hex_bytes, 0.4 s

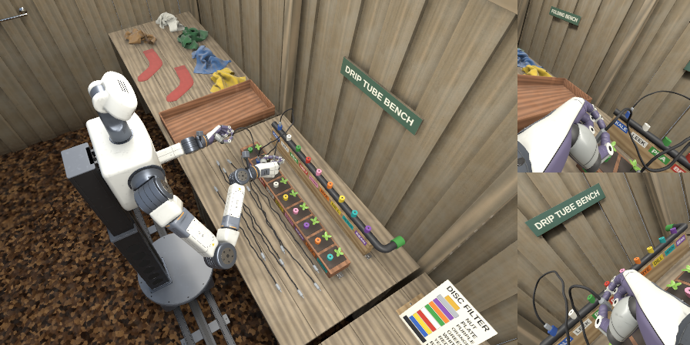R 63 1150 959, 27 35 90, 96 -6 -27, 1, tips 17 35 105, 19 57 107, 7 45 62, -10 42 56, -22 41 51. L -134 1203 1132, 94 35 -6, -13 18 -97, 0, tips 19 -35 107, 18 -56 109, 7 -45 62, -10 -44 56, -22 -42 51. Base. Camera 2204, -1 80 60, 100 1 0

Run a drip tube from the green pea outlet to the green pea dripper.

9689CFC0A8038BC855FFC81886D79F8247A879E8008008008008008008008008007D4823A5591E9866FBFFF800800800800800800800800800800800800800800800800800800
